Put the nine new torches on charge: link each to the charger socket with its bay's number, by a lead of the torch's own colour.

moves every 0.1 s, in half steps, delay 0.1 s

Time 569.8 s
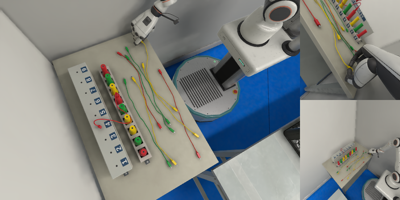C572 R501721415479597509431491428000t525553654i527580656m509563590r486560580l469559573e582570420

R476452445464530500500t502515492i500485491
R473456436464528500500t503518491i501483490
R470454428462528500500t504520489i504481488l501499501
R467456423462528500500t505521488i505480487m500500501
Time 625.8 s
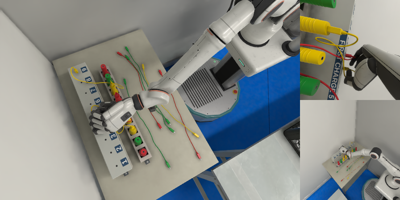C572 R454681290414543527464485408008t525546654i525588656m509561603r486557592l469556581e582586352

R528476493497502497500t500501500i500498500l501500502
R527474496492504493500l501500502
R536466512485506488500t500501500m500500501l501500502
R546454533481510483500
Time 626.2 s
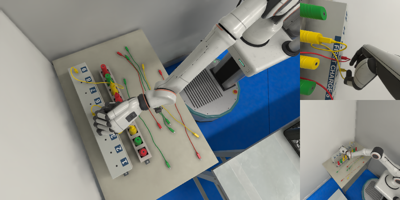C572 R460676289416547527462483409009t525545655i525589657m509562605r486557594l470556583e586580352

R553446561477514480500
R555448580478516478500
R556456595478516478500
R555468599480518478500
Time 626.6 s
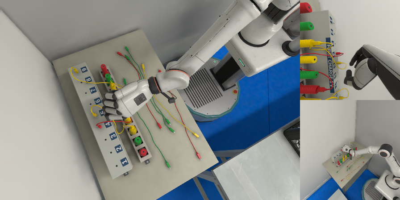C572 R473666302426563525450474417008t525546655i525588657m509562606r486557594l470556584e595564361

R552490602483520477500
R549506604484522478500
R547522603486522478500
R543534604486522478500
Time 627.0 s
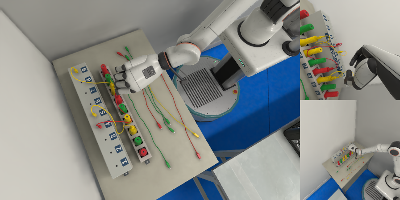C572 R483665320439575524438472427008t525546655i525588657m509562606r486557594l470556584e605552373

R540546600486522478500
R536554597486524478500
R536558593488524479500
R533562594489526477500
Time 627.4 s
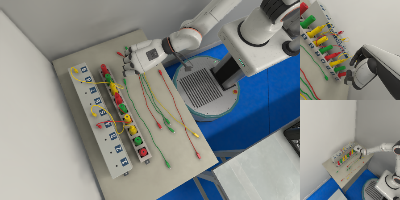C572 R494676344457588523421476443008t525546655i525588657m509562606r486557594l470556584e608548380

R531566589488526479500
R530570584488526479500
R531574583486526478500
R528576577486526478500
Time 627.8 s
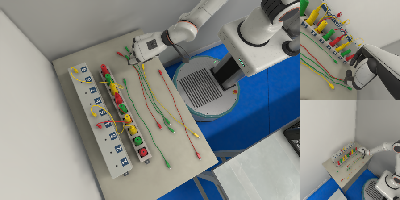C572 R502691362477595520409486462008t525546655i525588657m509562606r486557594l470556584e604550385

R523574563486526480500
R515568543487524483500
R507552523492518487500
R501534509494510492500
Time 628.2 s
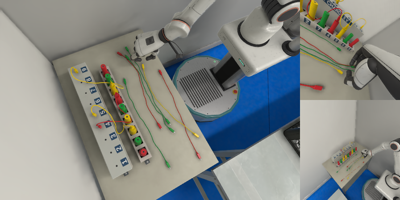C572 R507707374494599512402496480008t525546655i525588657m509562606r486557594l470556584e595555388

R499514502497504497500
hold
hold
hold
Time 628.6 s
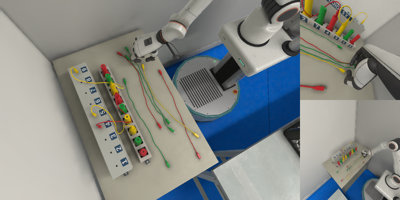C572 R506711374497599510401499484008t525546655i525588657m509562606r486557594l470556584e592557388

R508522494
R512544489
R509548492
R503536497
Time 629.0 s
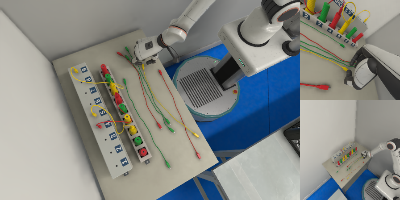C572 R508717373497599510401499483008t525546655i525588657m509562606r486557594l470556584e589560387

R502526501
R502518501
R502510501
hold
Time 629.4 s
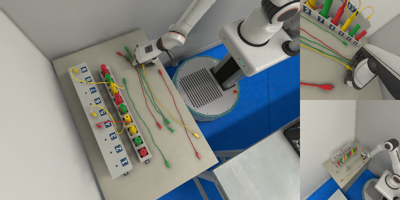C572 R508722373497599510401499483008t525546655i525588657m509562606r486557594l470556584e584564386

R512502502
R522504503500498500500
R516508501
R506510500
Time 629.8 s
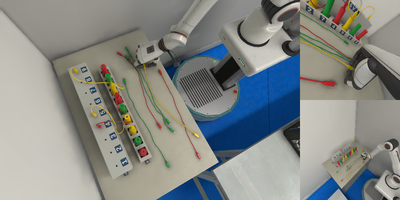C572 R511724373497599510402499483008t525546655i525588657m509562606r486557594l470556584e584564385

R501506498
hold
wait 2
Rt500504500i501496501
hold
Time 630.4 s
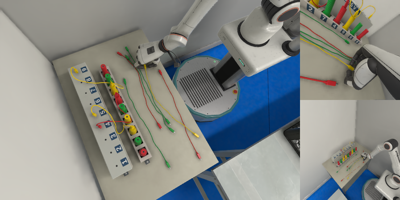C572 R510725373497599510402499483008t525546655i525587656m509562606r486557594l470556584e583565385

Ri500495500
Rt500503500i500495500
Ri500495500
Rt500503500
